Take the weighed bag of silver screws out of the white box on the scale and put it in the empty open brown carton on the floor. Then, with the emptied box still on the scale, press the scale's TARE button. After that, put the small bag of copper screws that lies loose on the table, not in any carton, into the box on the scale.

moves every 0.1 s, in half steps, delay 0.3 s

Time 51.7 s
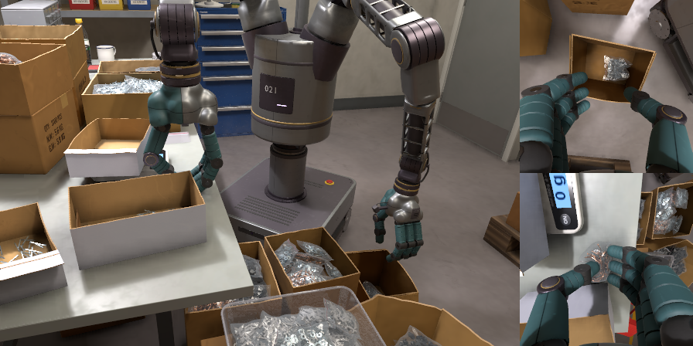C528 R460617455500600500598500522016t500472728i537513732m500516733r463513732e451503563 L629730543493600495464502593080t500555732i537447734m500447734r463447734e603543514

Rt500510497m500490497r500494499
Rt500510497i500493499r500494499
Rt500511497
Ri500493498m500490497r500494498
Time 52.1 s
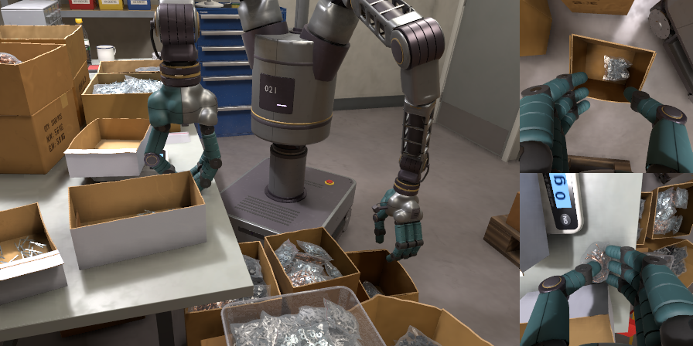C528 R460617455500600500598500522012t500475728i537510732m500514733r463509731e451503563 L629730543493600495464502593080t500555732i537447734m500447734r463447734e603543514

Rt500511496
Ri500493498m500489497r500494499
R499480504t500511497
R499458504
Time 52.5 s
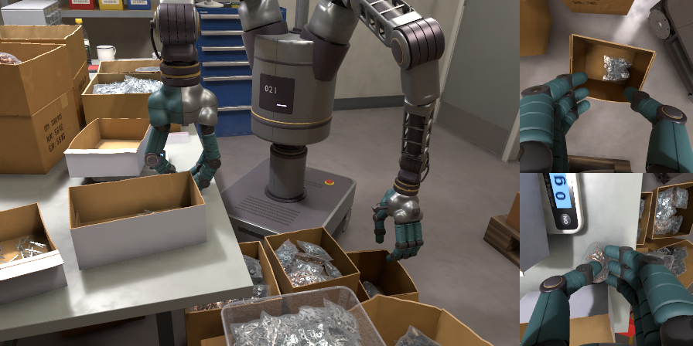C528 R460617455500600500598500522010t500476728i537508732m500514733r463507732e451503563 L629730543493600495464502593080t500555732i537447734m500447734r463447734e603543514

R500436502t500512496i500493497m500488496r500494498
R501420502t500513496i500493497
R501408504m500488496r500494498
R499398504500504500500m500488496r500494498
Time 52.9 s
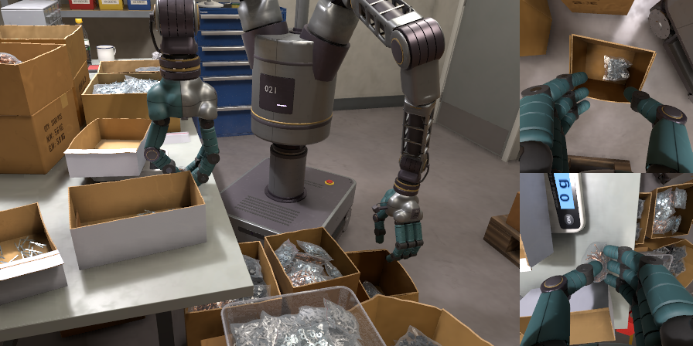C528 R460610455500600500598500522008t500476729i537506733m500512734r463506732e451499564 L629730543493600495464502593080t500555732i537447734m500447734r463447734e603543514

R501408504502516500500t500513495i500493497m500487495
R501426504502528500500t500514495r500493497
R494444507502534500500i500493498m500487495
R485450511500536500500
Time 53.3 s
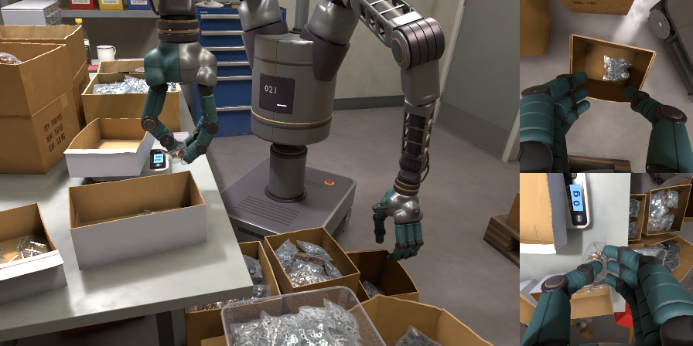C528 R460591455500600499599500517007t500477729i537505732m500512735r463504732e451488566 L629730543493600495464502593080t500555732i537447734m500447734r463447734e603543514

R473462518500538498500i500493498e485492509
R461476525500538498500t500514495m500486495
R452490529502536499500i500493497r500494498
R452494529502536499500
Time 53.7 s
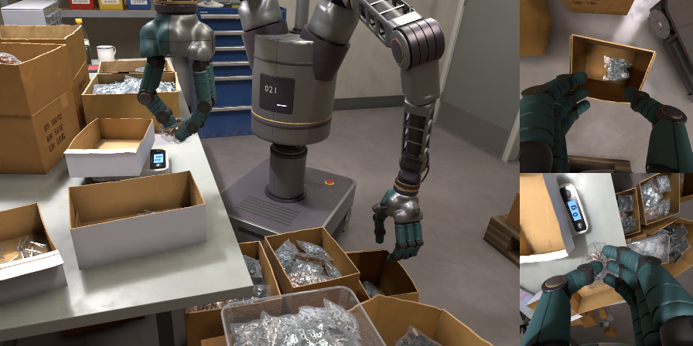C528 R458581456499600499600501490006t500477729i537504733m500512735r463503732e450482568 L629730543493600495464502593080t500555732i537447734m500447734r463447734e603543514

R453494530500536500500t500515494i500493497r500493497
R453494530500536500500r500493497
R451494531500536500500
R452496529500536498500
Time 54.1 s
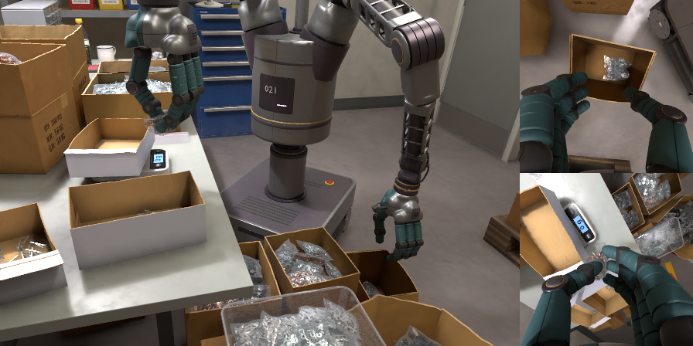C528 R448580462500600500593500463006t500478730i537503733m500511735r463503733e442478573 L629730543493600495464502593080t500555732i537447734m500447734r463447734e603543514

R452496529500536498500m500486494
R452494529502536499500
R451494531502536500500
R453496530500536500500e476498515
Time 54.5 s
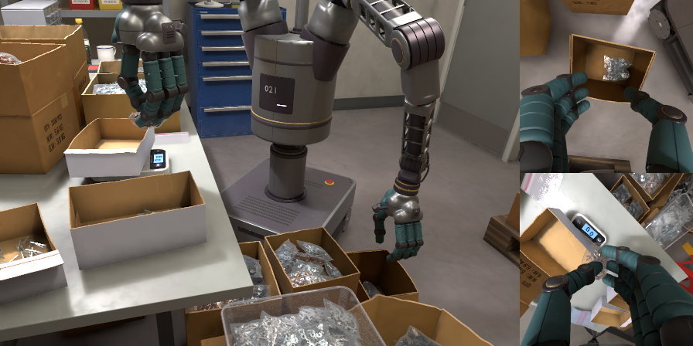C528 R438580467500600499579500439006t500478730i537502733m500511735r463502732e435473579 L629730543493600495464502593080t500555732i537447734m500447734r463447734e603543514

R453496530500536500500e476500515
R452496529500536500500
R452494527502536500500
R452494529502536499500
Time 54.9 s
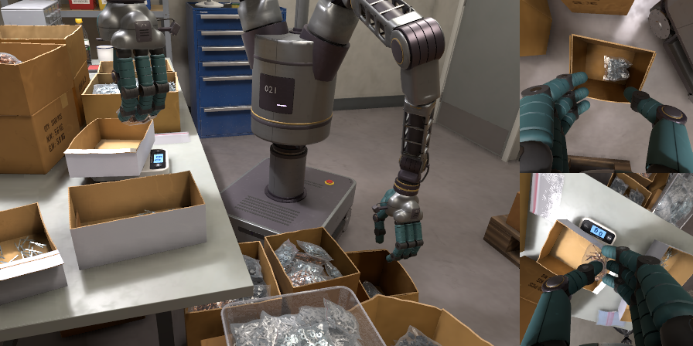C528 R427580473500600500560500420006t500478730i537502733m500511735r463502732e429470584 L629730543493600495464502593080t500555732i537447734m500447734r463447734e603543514

R453496530500536498500
R451496531500536500500
R456502528500536500500
R463512524502534500500
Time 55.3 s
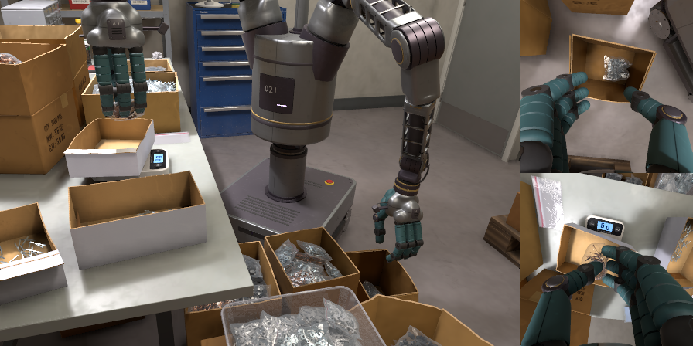C528 R417580479500600500536500407006t500478730i537502732m500511735r463501732e425468588 L629730543493600495464502593080t500555732i537447734m500447734r463447734e603543514

R475520517502526500500
R490518508500518500500
R497512503500510502500
R499502504500504502500
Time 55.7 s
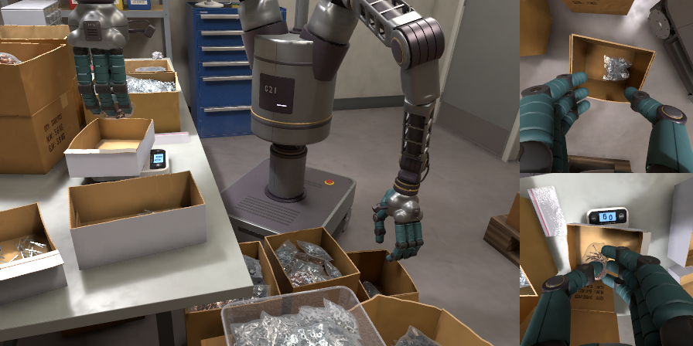C528 R409583483500600500512500401006t500478730i537502732m500511735r463501732e423467591 L629730543493600495464502593080t500555732i537447734m500447734r463447734e603543514

hold
hold
hold
R500496502
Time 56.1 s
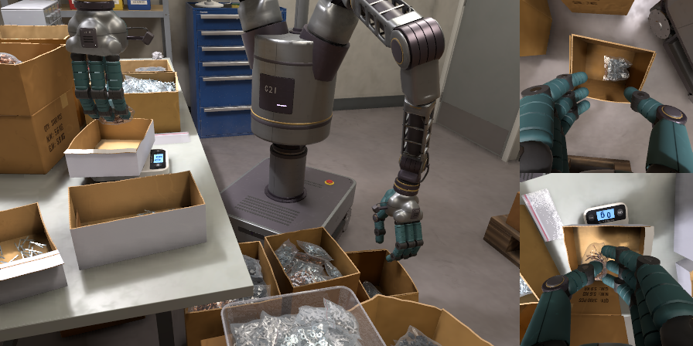C528 R409585483500600500507500400006t500477730i537502732m500511735r463501732e423467591 L629730543493600495464502593080t500555732i537447734m500447734r463447734e603543514

hold
R500512502
R500536502
R499558504
R500564502e491542487
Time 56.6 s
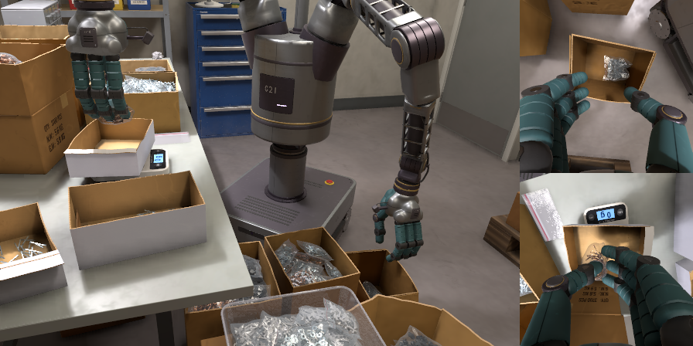C528 R409585483500600500507500400006t500477730i537502732m500511735r463501732e423467590 L629730543493600495464502593080t500555732i537447734m500447734r463447734e603543514

R499556504
R499544504
R500534502
R500530502
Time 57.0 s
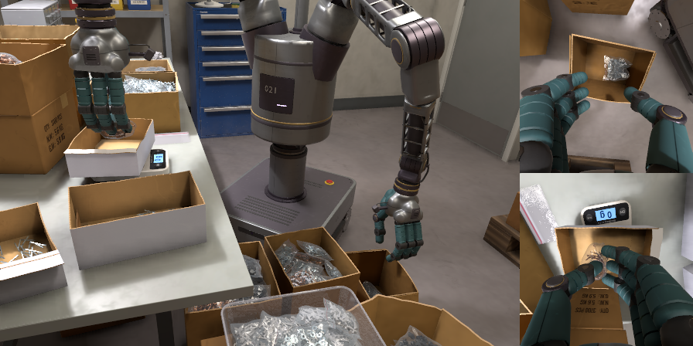C528 R409598483500600501507501400006t500477730i537502732m500511735r463501732e421474588 L629730543494600495464502593080t500555732i537447734m500447734r463447734e603543514

R500522502
hold
hold
hold
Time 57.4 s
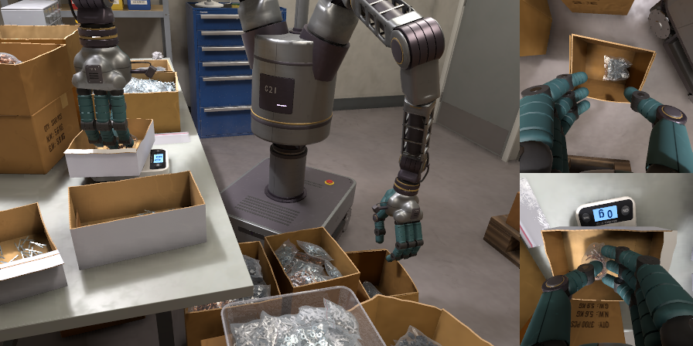C528 R409606483500600501507501400006t500478730i537502732m500511735r463501732e421478587 L629730543493600495464502593080t500555732i537447734m500447734r463447734e603543514

hold
hold
Rt500508497i500503500m500494497r500504500
Rt500490501i500518502m500515500r500518502
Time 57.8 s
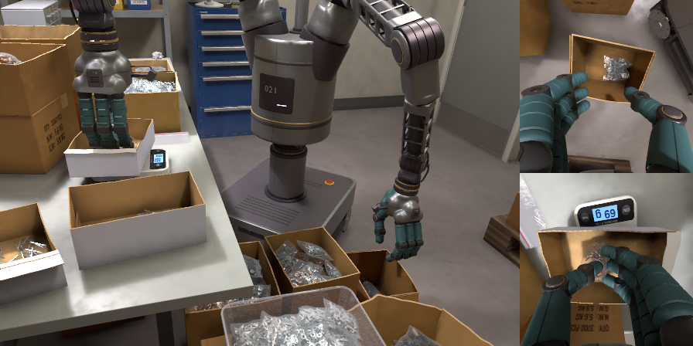C528 R409607483500600500507500400006t500478729i537501732m500511735r463501732e421478587 L629730543493600495464502593080t500555732i537447734m500447734r463447734e603543514

Rt500475502i500539502m500525499r500540502
Rt500471502m500534499r500534501
Rt500476502
Ri500516500r500516500
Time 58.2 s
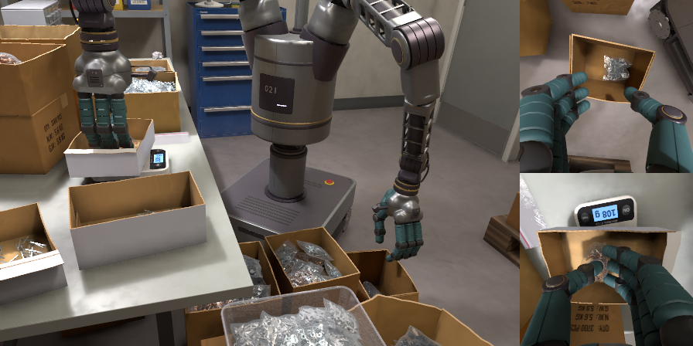C528 R409607483500600500507500400014t500475730i537511733m500517735r463511733e421478587 L629730543493600495464502593080t500555732i537447734m500447734r463447734e603543514

Rt500492501m500505500
Rt500499500
Rt500501500
hold
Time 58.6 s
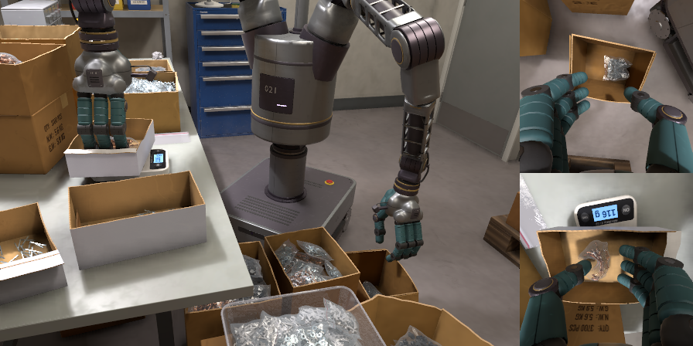C528 R409607483500600500507500400071t500449732i537543735m500547734r463544734e421478587 L629730543493600495464502593080t500555732i537447734m500447734r463447734e603543514

R501480504
R501460504t500501500
R500440502
R500434502
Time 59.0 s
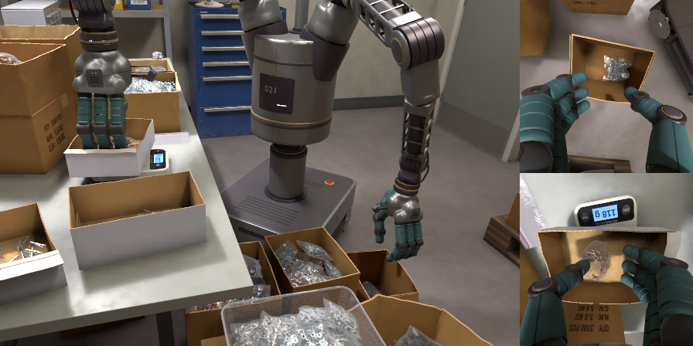C528 R409607483500600500507500400071t500448732i537548735m500548734r463548734e421477587 L629730543493600495464502593080t500555732i537447734m500447734r463447734e603543514

R504426501
R512418503
R530410505
R548410508e519462507
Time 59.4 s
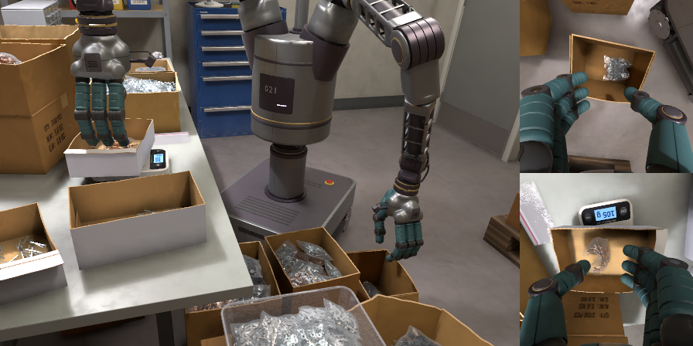C528 R409595483499600500507500400071t500449732i537548735m500548734r463548734e422470590 L629730543493600495464502593080t500555732i537447734m500447734r463447734e603543514

R560412507e521464505
R560418507
R550434506
R538452505
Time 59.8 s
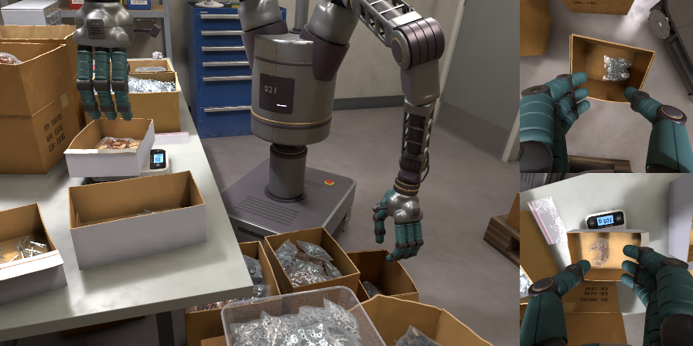C528 R417577484499600499507499400071t500449732i537548735m500548734r463548734e425459593 L629730543493600495464502593080t500555732i537447734m500447734r463447734e603543514

R517474504
hold
R500498502
hold
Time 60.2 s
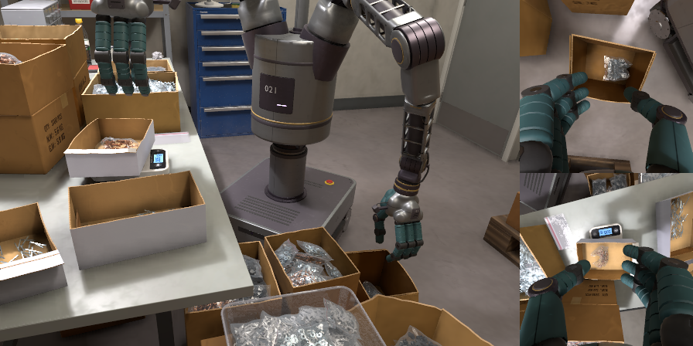C528 R426564484499600499507499400071t500449732i537548735m500548734r463548734e429453595 L629730543493600495464502593080t500555732i537447734m500447734r463447734e603543514

hold
hold
hold
hold
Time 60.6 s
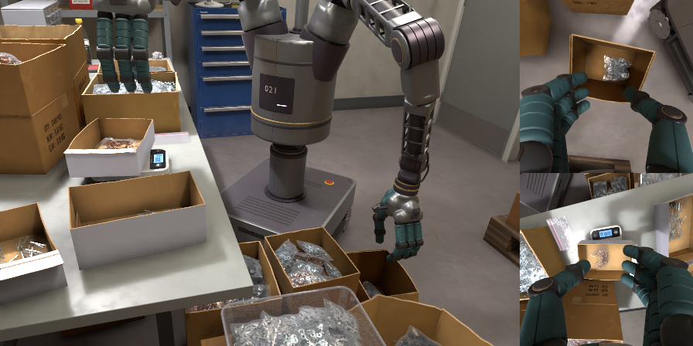C528 R427564484500600500507500400071t500449732i537548735m500548734r463548734e429454594 L629730543493600495464502593080t500555732i537447734m500447734r463447734e603543514

hold
hold
R499496504
hold
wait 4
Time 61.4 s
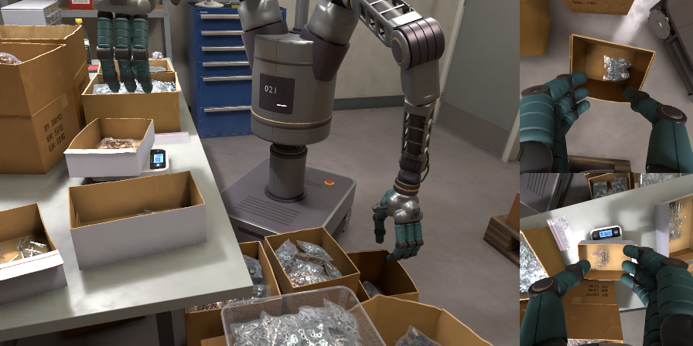C528 R426564484500600500507500400071t500449732i537548735m500548734r463548734e429453594 L629730543493600495464502593080t500555732i537447734m500447734r463447734e603543514

hold
hold
hold
hold
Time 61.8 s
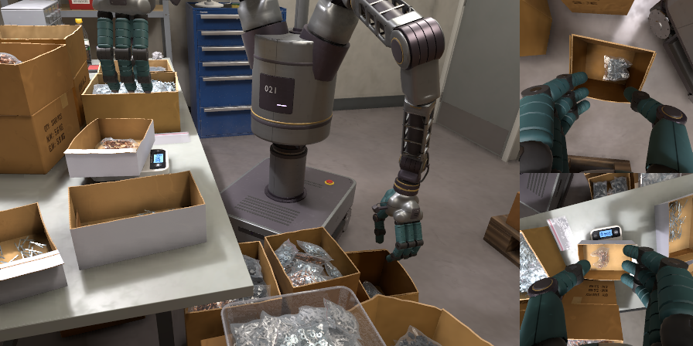C528 R426564484500600500507500400071t500449732i537548735m500548734r463548734e429453594 L629730543493600495464502593080t500555732i537447734m500447734r463447734e603543514

hold
hold
hold
hold
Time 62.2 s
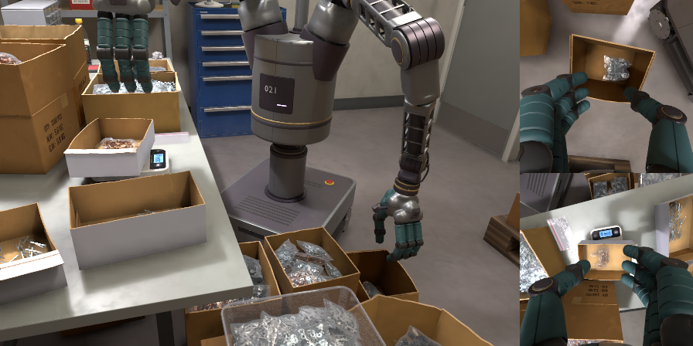C528 R426564484500600500507500400071t500449732i537548735m500548734r463548734e429453594 L629730543493600495464502593080t500555732i537447734m500447734r463447734e603543514

done
